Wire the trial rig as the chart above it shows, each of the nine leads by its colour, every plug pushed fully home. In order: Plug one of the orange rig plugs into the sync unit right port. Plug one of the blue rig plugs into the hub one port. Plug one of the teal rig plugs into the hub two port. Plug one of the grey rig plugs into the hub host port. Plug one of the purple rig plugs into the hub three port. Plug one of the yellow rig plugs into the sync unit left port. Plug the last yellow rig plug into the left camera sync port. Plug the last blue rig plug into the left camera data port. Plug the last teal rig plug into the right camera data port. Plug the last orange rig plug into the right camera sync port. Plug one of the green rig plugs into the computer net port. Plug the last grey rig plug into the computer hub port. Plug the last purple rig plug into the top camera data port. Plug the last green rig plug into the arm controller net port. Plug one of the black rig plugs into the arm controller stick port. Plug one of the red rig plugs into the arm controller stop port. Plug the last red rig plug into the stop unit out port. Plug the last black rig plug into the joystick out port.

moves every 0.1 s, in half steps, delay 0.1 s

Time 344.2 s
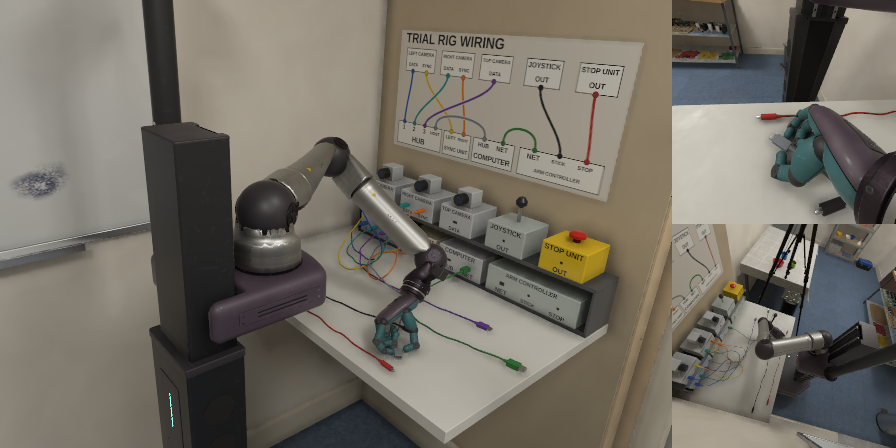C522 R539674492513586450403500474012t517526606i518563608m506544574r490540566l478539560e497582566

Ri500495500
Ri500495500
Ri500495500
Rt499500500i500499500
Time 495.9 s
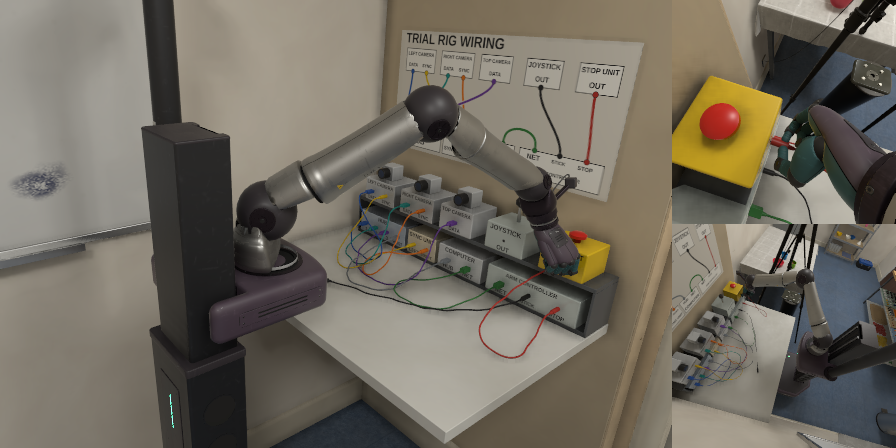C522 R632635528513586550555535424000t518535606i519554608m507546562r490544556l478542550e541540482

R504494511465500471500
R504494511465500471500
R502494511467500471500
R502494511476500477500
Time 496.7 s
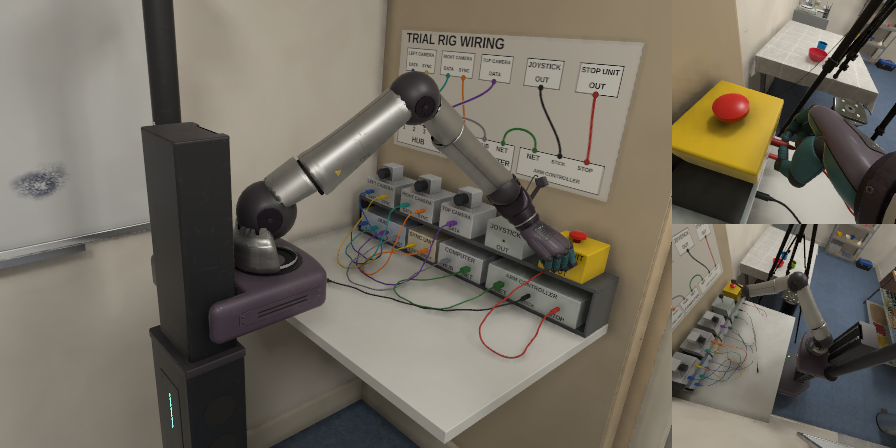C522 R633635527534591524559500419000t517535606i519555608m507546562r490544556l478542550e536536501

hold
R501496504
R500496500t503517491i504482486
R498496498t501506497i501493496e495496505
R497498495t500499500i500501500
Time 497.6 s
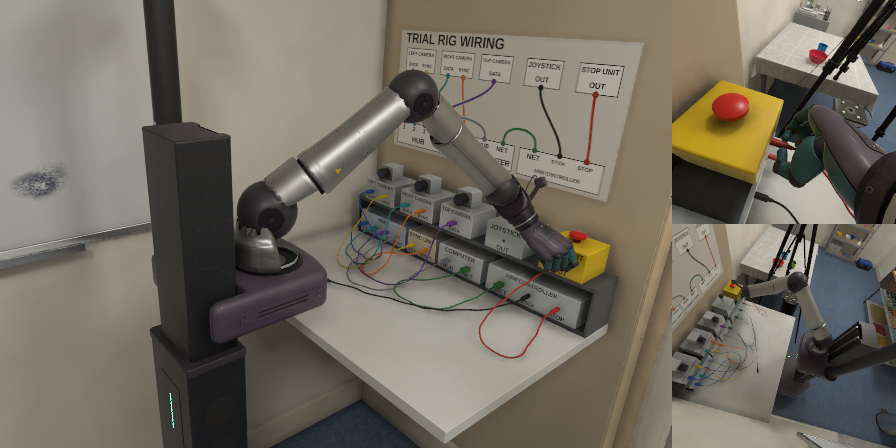C522 R633635527534591524559499419007t517530607i519559609m507546562r490544556l478542550e535535502

R489488494t500501500i499503500m500500506r500499505l500498504
R482478488m500500506r500499503l501498504
R467466483500496500500i500499500m500499505r500497504l500499505
R451460482500492500500m500499504r500498504
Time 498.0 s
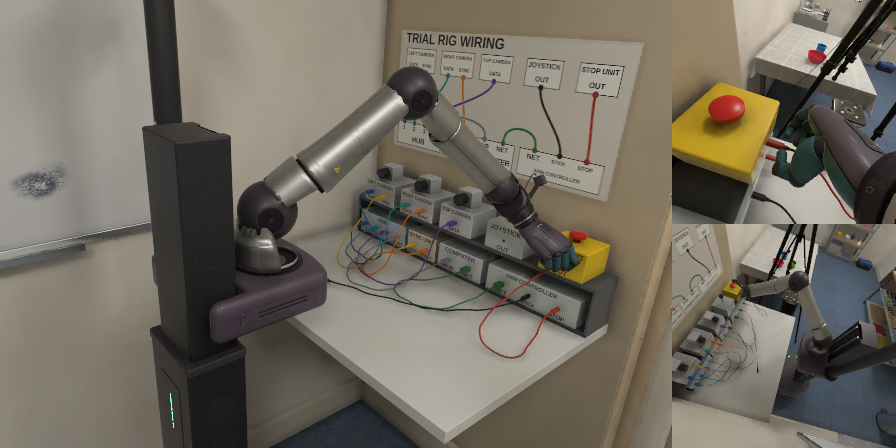C522 R631633525534591524559499419009t517530607i518564608m507545571r490541561l478539556e534534501

R427460490502480500500
R406468500502468498500m500500502r500500502
R393484514502458498500r500500502l501500501
R391498525502452498500t500497500i500503500
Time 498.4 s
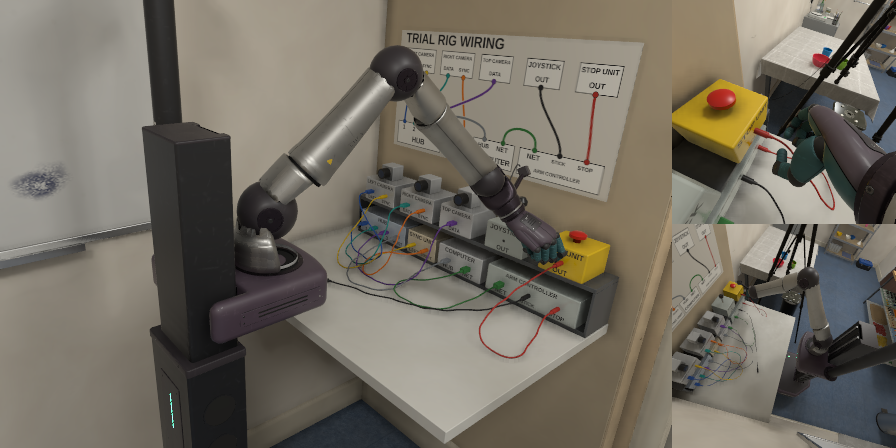C522 R620627524532590528568499427008t517530607i518563608m507544574r490540565l478539559e526525498

R393510534502450500500
R395516536502450500500
R395518538504448501500
R393520538504448501500
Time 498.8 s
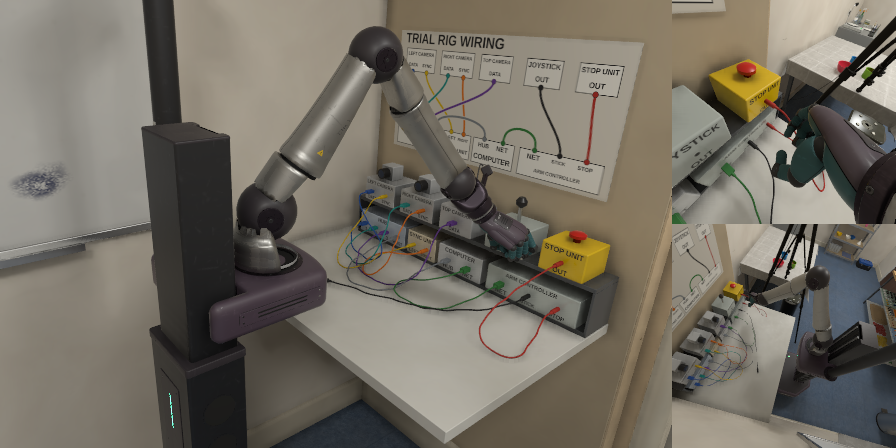C522 R604628530524590537585499447012t517528607i518566608m507544575r490540566l479539560e516517497

R395520538504448501500
R395518538502448500500
R397516539502448500500
R398516541504448501500
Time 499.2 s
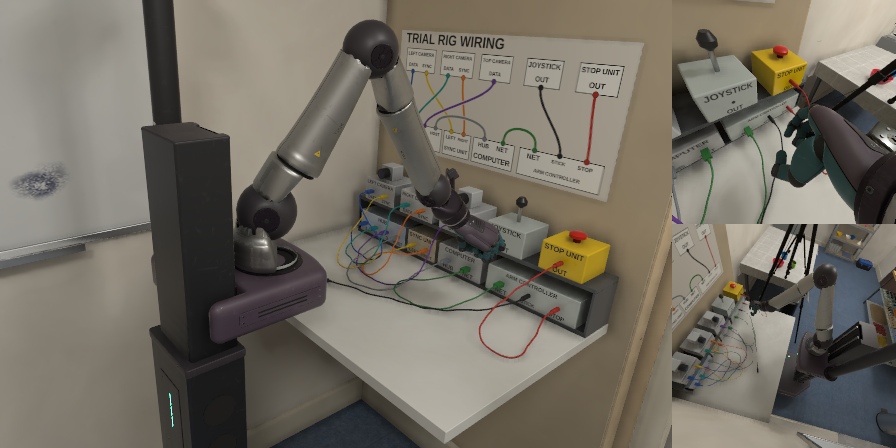C522 R587631537512590543596500473012t517528607i518566608m507544575r490540566l479539560e514514490

R398516541504448499500
R398516541504448499500
R398514541504448499500
R398514541504448501500e527526436
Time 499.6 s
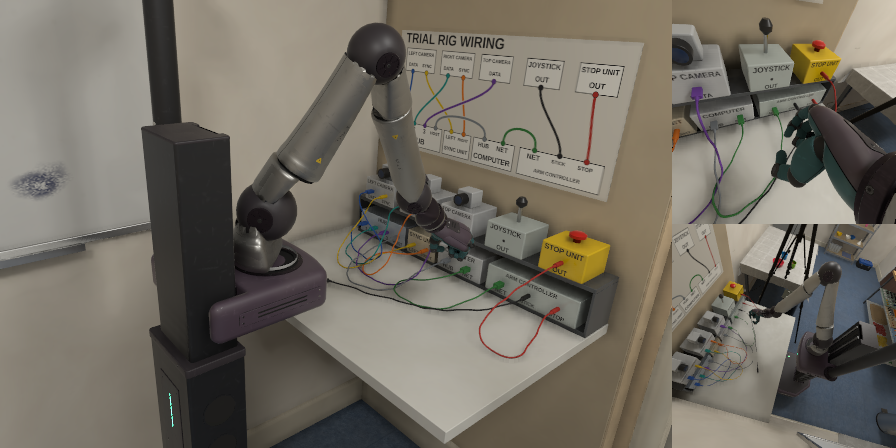C522 R570634544500589546600500501012t517528607i518566608m507544575r490540566l479539560e515516479

R398514541504448501500
R400516542504448501500
R398516541504450503500
R398516541504450503500
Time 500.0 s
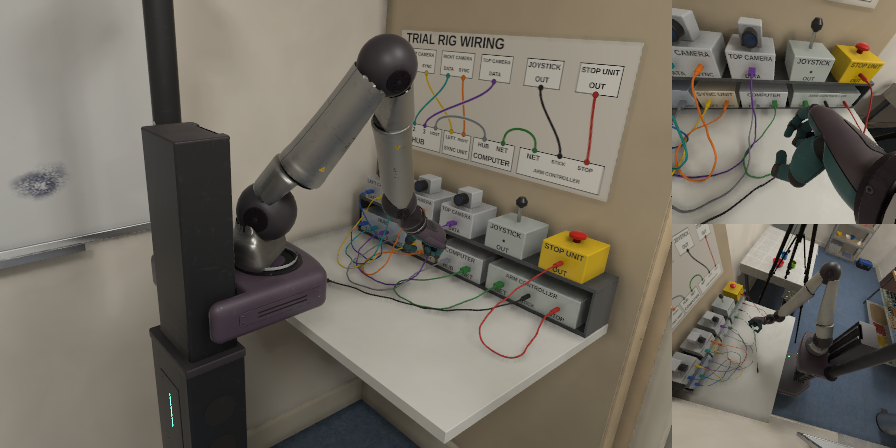C522 R554637550487588545596500529012t517528607i518566608m507544575r490540566l479539560e520520470

R398516541504450503500
R398516541504448503500
R398518543504448503500
R400516543504448503500
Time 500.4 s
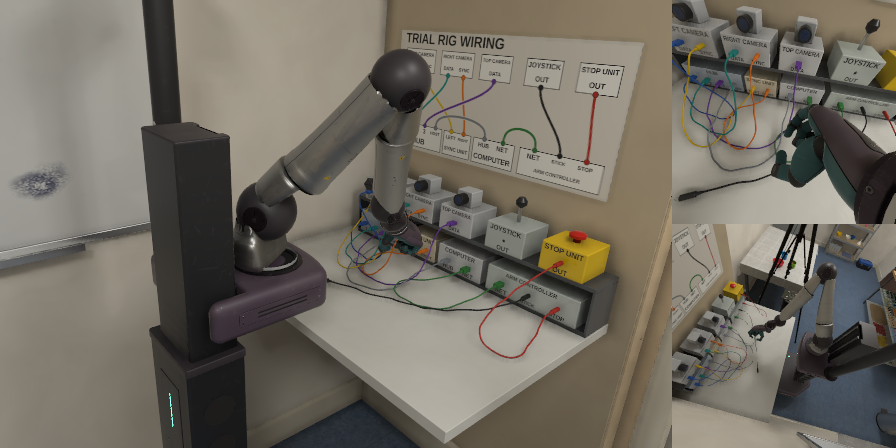C522 R537640557473587541584501554012t517528607i518566608m507544575r490540566l479539560e525525466

R398518543504450503500
R398518543504450501500
R396522543502450500500
R398530543502450502500
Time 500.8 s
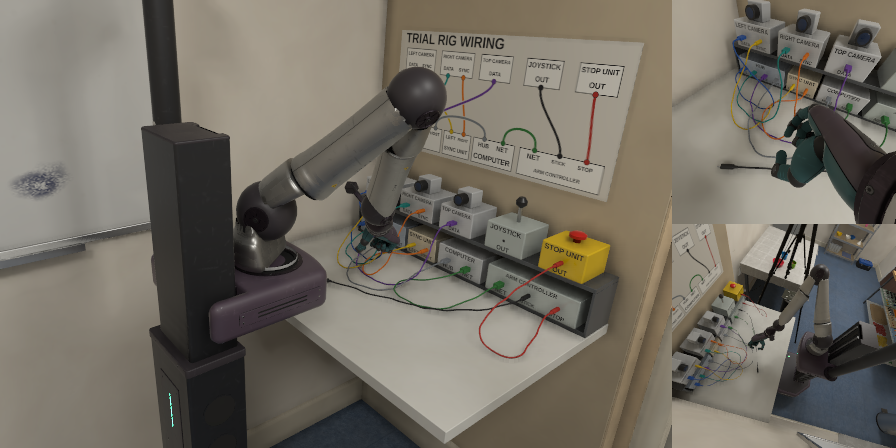C522 R521643564462587533566500575012t517528607i518566608m507544575r490540566l479539560e532532468

R409556539502454502500
R424580532502462502500
R449590521502474500500
R469586510
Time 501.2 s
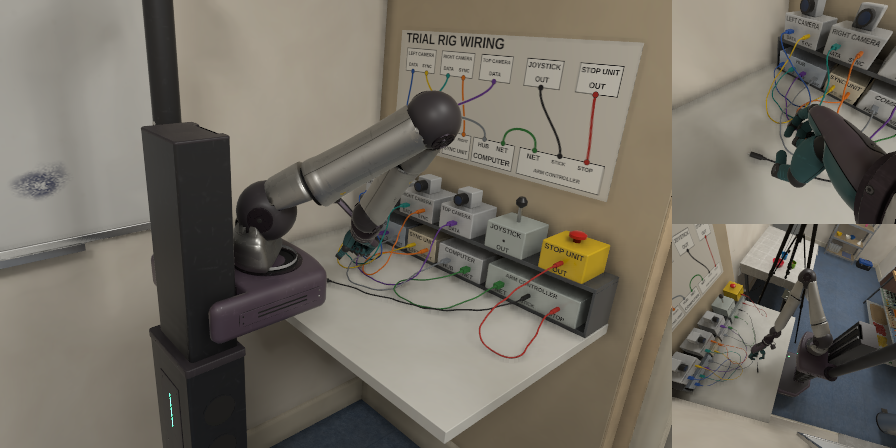C522 R507652570454586523546500589012t517528607i518566608m507544575r490540566l479539560e541542476

R485572503
R492556498500498500500
R496536497
hold
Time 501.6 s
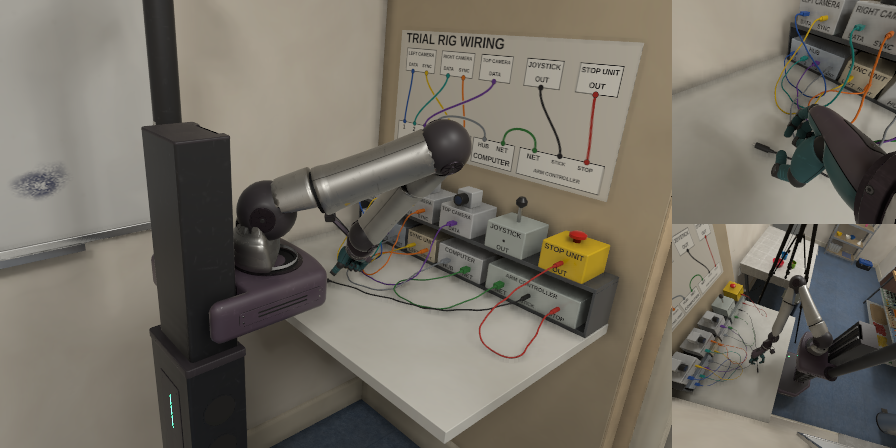C522 R504663571453586522542500591012t517528607i518566608m507544575r490540566l479539560e549555482

hold
hold
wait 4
R487508506500502500500
R475516511500504500500
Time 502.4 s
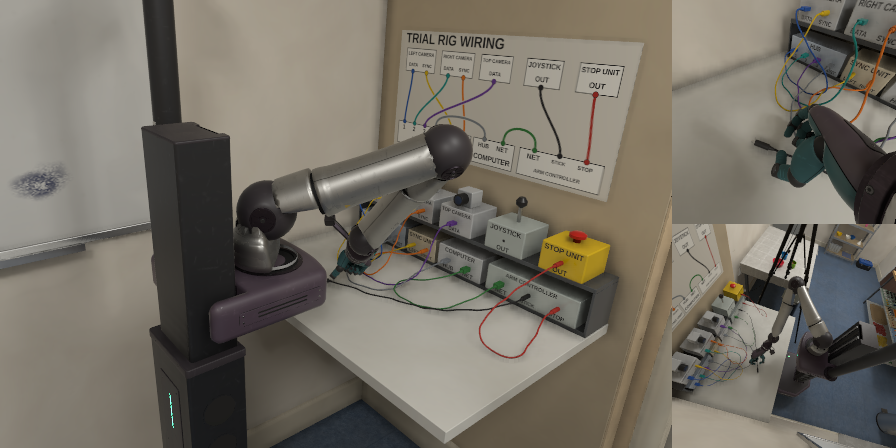C522 R504665571453586522542500591012t517528607i518566608m507544575r490540566l479539560e550557483

R462526517500506500500
R460530519500506500500
R464532515
R476532509500504500500e510538534
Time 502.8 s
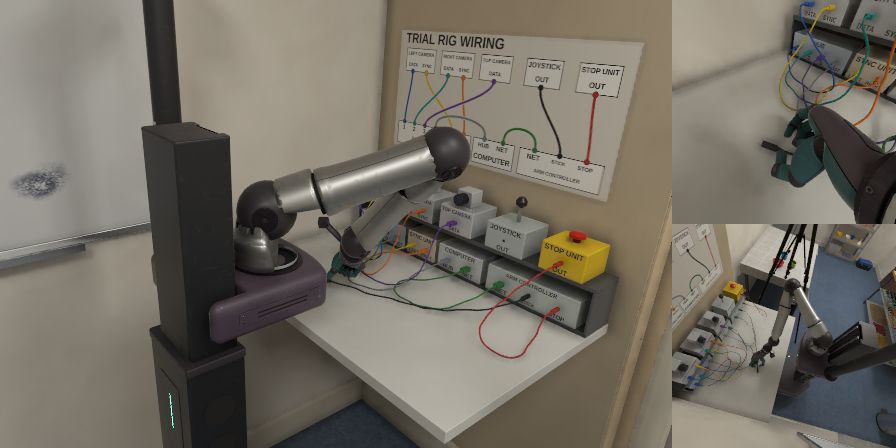C522 R500668573454586523544500590012t517528607i518566608m507544575r490540566l479539560e550560490

R487528506
R494522501
R498518500
R498512498
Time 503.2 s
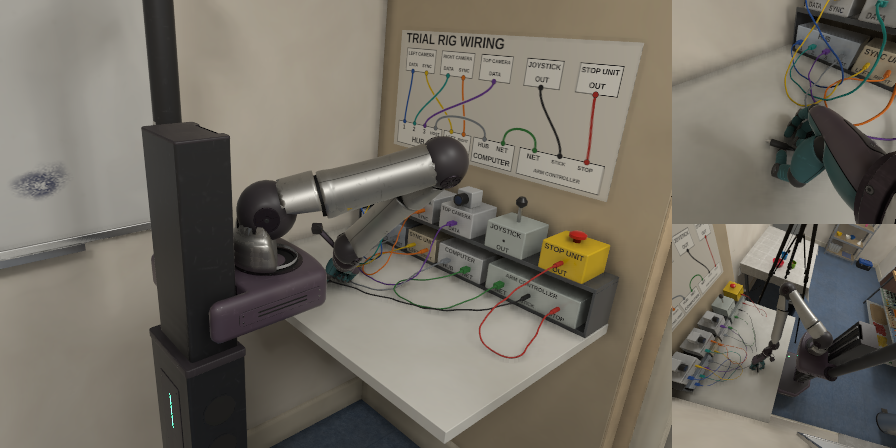C522 R497673575454586524546500589012t517528607i518566608m507544575r490540566l479539560e552565494

R498508498
hold
hold
hold
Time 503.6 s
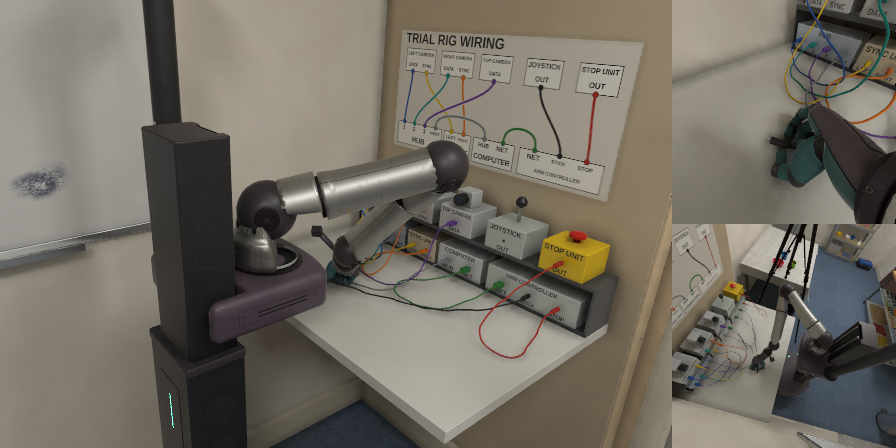C522 R497674575454586524546500589012t518528606i518566608m507544575r490540566l479539560e552567495

Rt500505500i500495500
hold
R498500500
Ri500496500
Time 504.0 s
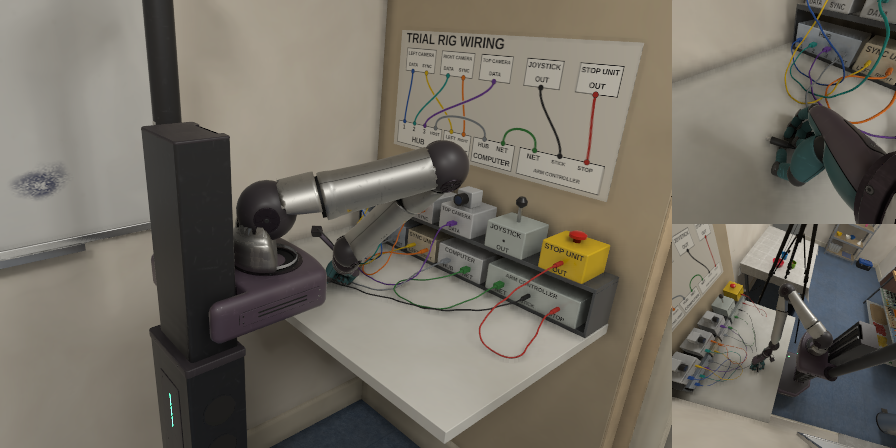C522 R497674575454586524546500589008t518531606i518563607m507544575r490540566l479539560e552567495

Ri500496500
R498500498t499501500i500496500
Rt499503500i500496500
Ri500496500
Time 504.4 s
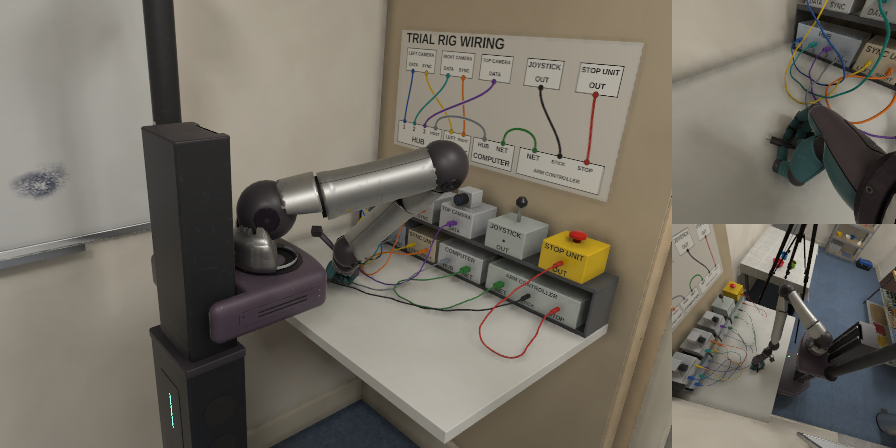C522 R497674575454586524546500589003t518533606i518559607m507544575r490540566l479539560e552567495

Rt499500500i500499500
Rt500503499i501497499m500500499r500501499l500501499
Rt500505497i501495497m500500497r500500497l500500497
Rt500507497i501494497l501500497
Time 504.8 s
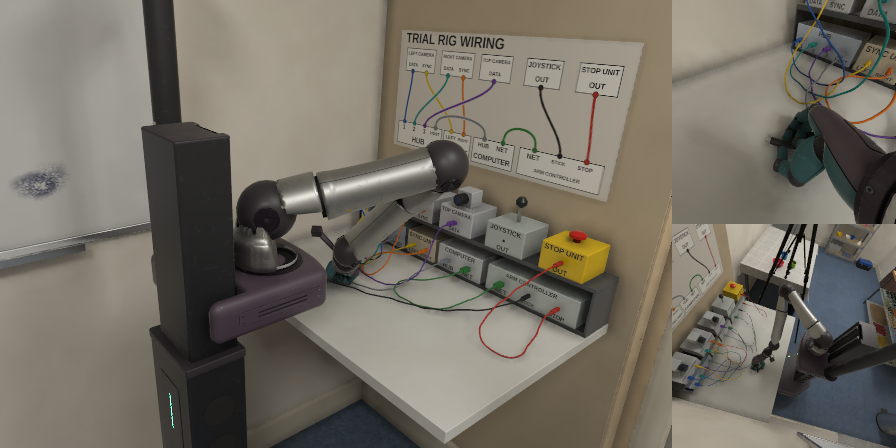C522 R497674575454586524546500589002t518534606i519557608m507544574r490540566l479539560e552567495

Rt500505498m500500497r500500497l501500497
Rt500503499i500497499m500500497r500500497l501501497
Rm500500497r500500497
Rt500504498i501496498m500500497r500500497l500500498
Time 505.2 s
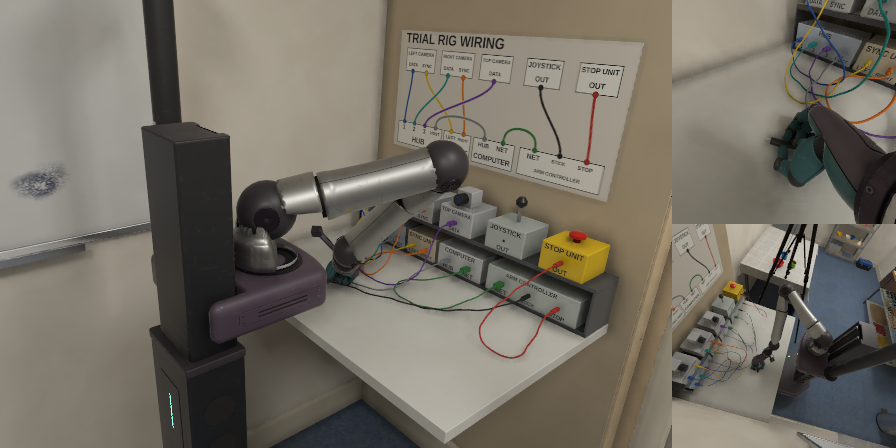C522 R497674575454586524546500589000t518535606i519556607m507544571r491540562l479539556e552567495

Rt500505498i501495498m500500497r500500497l500500498
Rm500500497l500500498
Rt500503499i500497499m500500497r499501499
Rr499502500l500501499
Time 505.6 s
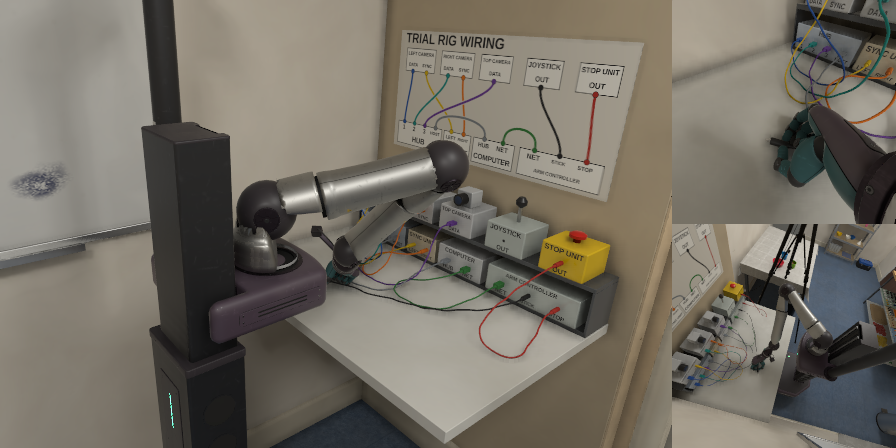C522 R497674575454586524546500589001t518535606i519556608m507544566r491540558l479540553e552567495

Rt500504498i501496498r499502500
Rt500505498i501495498m500501499r500501499
Rt500506498m500501499r500501498l500501499
Rt500504499i500497499
Rt500504498i500496498r500501499
Rt500505498i501495498
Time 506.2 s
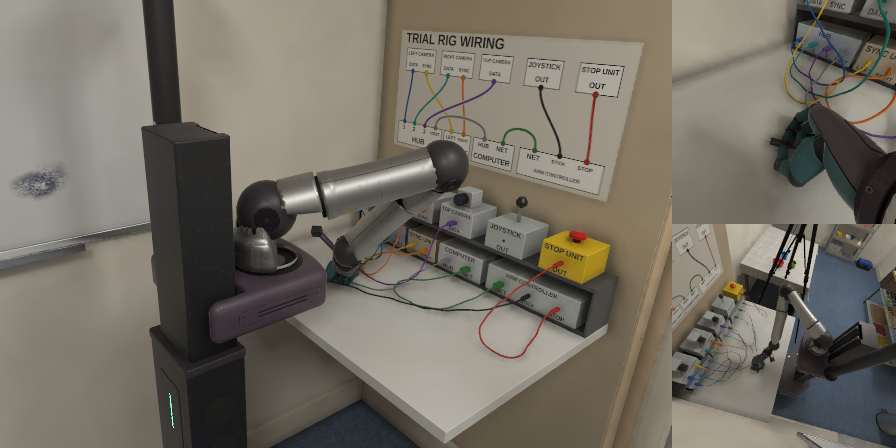C522 R497674575454586524546500589001t518535606i519556608m507545564r490542557l478541551e552567495

Ri501495497m500500499
Rt501508496i502492496
R501490496t502516491i503486491m500500501r500500501l500500501
R503478494t503523485i505480485
R506460491t502520488i503482488m499500500r500501499l500501500
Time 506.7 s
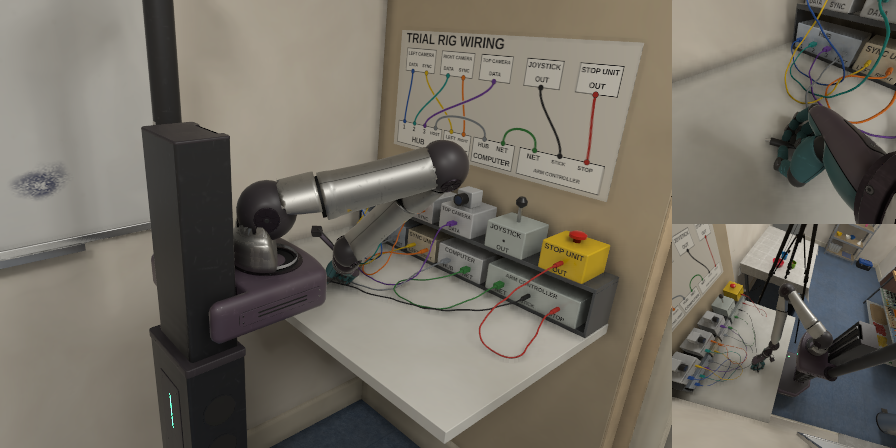C522 R497674575454586523546500589001t518535606i519556608m507545563r490542557l478541551e552567495

R509444487t501515491i503486491m500501497l500501498
R514424482t501511494i502489494r500501498
R514412478m500500499
R512428482
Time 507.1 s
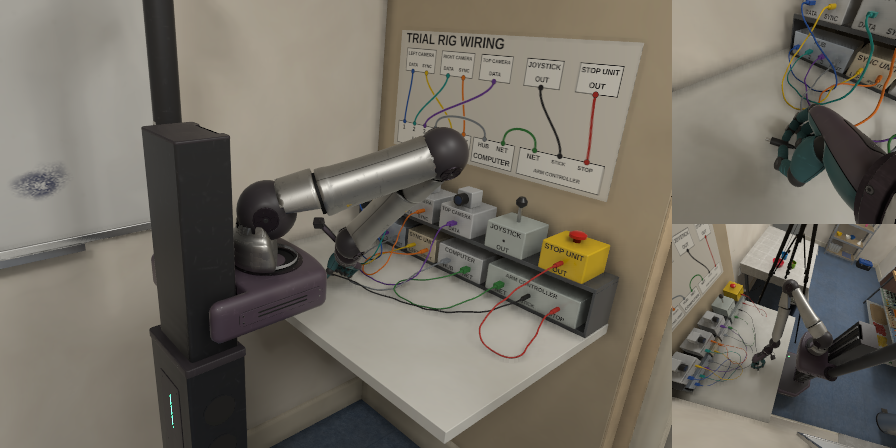C522 R498666573454586524546500589000t518536606i518556608m507546562r490543556l478542550e550558491

hold
hold
hold
hold
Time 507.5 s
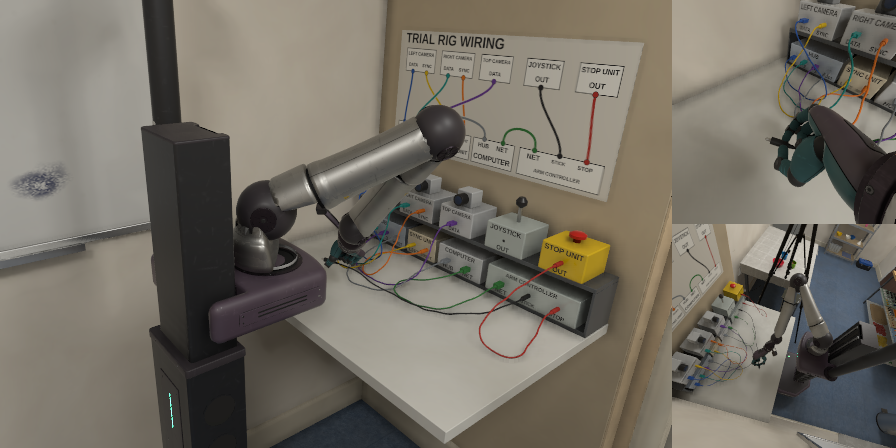C522 R500658571454586523546500589000t518536606i519556608m506545562r490543555l478542550e546549485

hold
Re497494506
Re488480522
Re478464539
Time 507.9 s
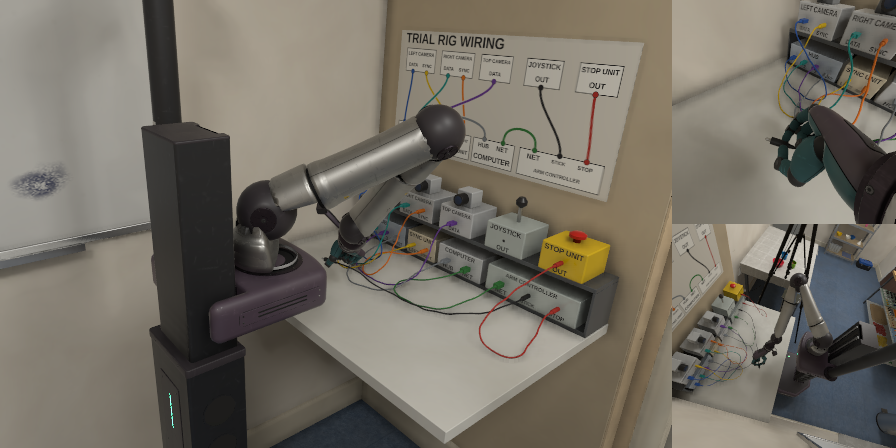C522 R500658571454586524546500589000t518536606i519556608m506545562r490543555l478542550e546549485

Re470456551
Re464450560
Re459450565
Re453450572
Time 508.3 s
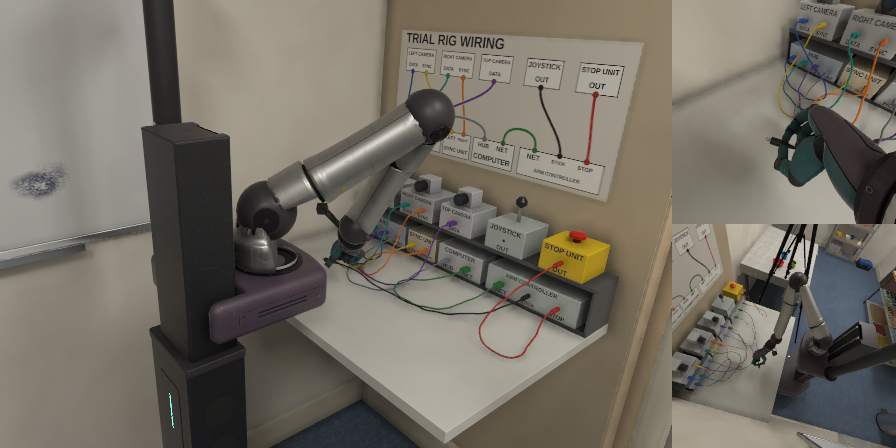C522 R500658571454586523546500589000t518536606i519556608m506545562r490543555l478542550e542543492

Re447452575
Re439452580
Re434456585
Re428460588
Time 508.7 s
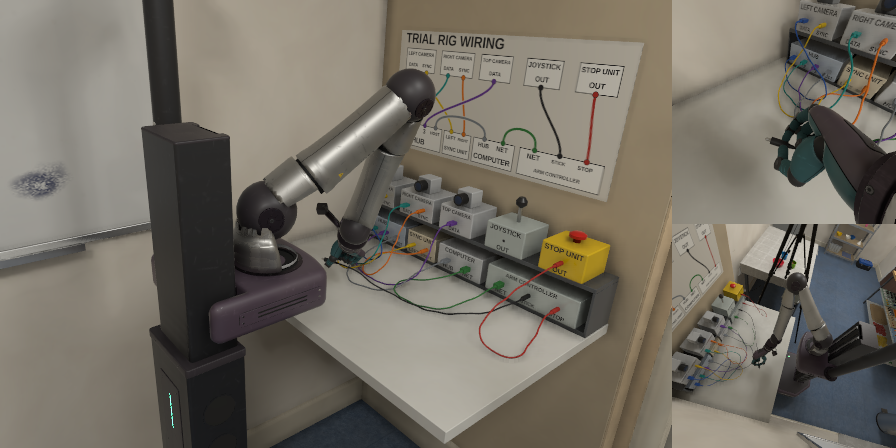C522 R500658571454586524546500589000t518536606i519556608m506545562r490543555l478542550e534535504

Re423466589
R500498498500500498500e427474579
Re448484555
R500498498
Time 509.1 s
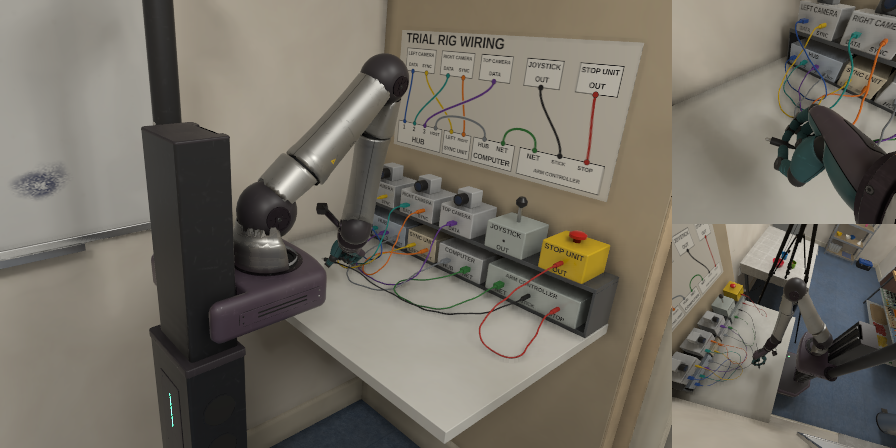C522 R500658571454586523546500589000t518536606i519556608m506545562r490543555l478542550e523530517

hold
hold
hold
R509454487
